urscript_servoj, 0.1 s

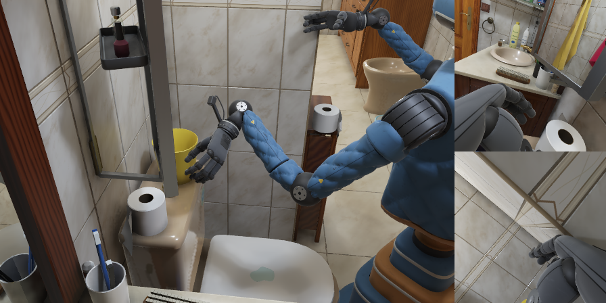R joints 65 29 -34 104 -105 46 -97, 577 -23 1230, -9 99 -6, 99 9 -4, 96, tips 17 -13 122, 29 106 124, 6 107 125, -18 107 121. L joints 36 21 2 92 -50 -115 132, 490 581 959, 38 71 -60, 88 -47 1, 52, tips 17 -12 124, 27 -81 125, 6 -81 125, -16 -81 121. Torso joints 333. Camera -306 1072 1629, 65 -51 -56, -62 -79 0
servoj([1.1272, 0.4977, -0.5873, 1.8101, -1.8382, 0.8062, -1.6984]) # right
rq_move(0) # right
set_thumb([0.017, -0.013, 0.122]) # right
set_index([0.029, 0.106, 0.124]) # right
set_middle([0.006, 0.107, 0.125]) # right
set_ring([-0.018, 0.107, 0.121]) # right
servoj([0.6253, 0.3684, 0.0397, 1.6054, -0.8802, -2.0153, 2.3008]) # left
rq_move(116) # left
set_thumb([0.017, -0.012, 0.124]) # left
set_index([0.027, -0.081, 0.125]) # left
set_middle([0.006, -0.081, 0.125]) # left
set_ring([-0.016, -0.081, 0.121]) # left
set_torso([0.333])

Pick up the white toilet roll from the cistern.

servoj([1.1267, 0.4978, -0.5872, 1.8100, -1.8372, 0.8058, -1.6996]) # right
servoj([0.6862, 0.3011, 0.1557, 1.4553, -0.9395, -1.9999, 2.3054]) # left
set_index([0.026, -0.081, 0.125]) # left
